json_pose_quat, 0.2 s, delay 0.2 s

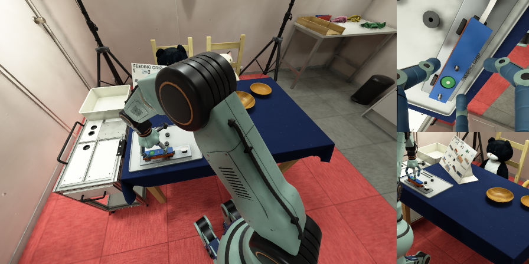R 465 177 83, -3 -8 -100, -95 30 1, 66, tips 0 -42 147, 35 20 148, -36 18 148. Camera 47 173 679, 55 -31 -78, -48 -87 0
{"arm": {"position": [0.465, 0.177, 0.083], "rotation": [0.035, 0.591, -0.806, 0.023], "gripper": 0.066, "thumb": [0.000, -0.042, 0.147], "index": [0.035, 0.020, 0.148], "middle": [-0.036, 0.018, 0.148]}}

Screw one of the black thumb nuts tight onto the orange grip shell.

{"arm": {"position": [0.468, 0.173, 0.085], "rotation": [0.035, 0.591, -0.806, 0.021], "gripper": 0.052, "thumb": [0.000, -0.032, 0.147], "index": [0.026, 0.015, 0.147], "middle": [-0.027, 0.016, 0.147]}}
